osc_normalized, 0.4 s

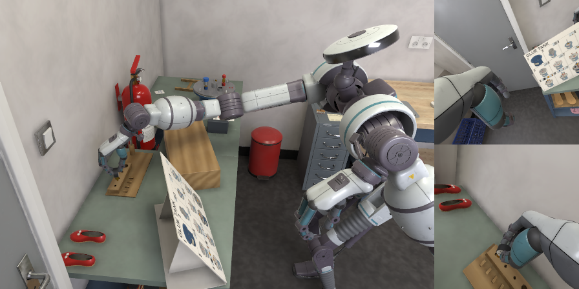R 1035 8 117, -1 0 -100, 97 23 -1, 13, tips 22 41 153, 34 75 155, 9 74 155. L 417 593 383, 0 0 -100, -97 -26 0, 40, tips 21 -27 153, 30 -88 155, 6 -88 154. Base. Camera 721 1152 1006, -8 -83 -56, -100 7 3

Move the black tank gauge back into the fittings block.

[0.050, 0.026, -0.135, 0.003, 0.004, 0.004, 1.00, 0.000, 0.000, 0.000, 0.000, 0.000, 0.000, 0.000, 0.000, 0.000, 0.000, 0.000, 0.000, 0.000, 0.000, 0.000, 0.32, 0.000, 0.000, 0.000, 0.000, 0.000, 0.000, 0.000, 0.000, 0.000, 0.000, 0.000, 0.000]
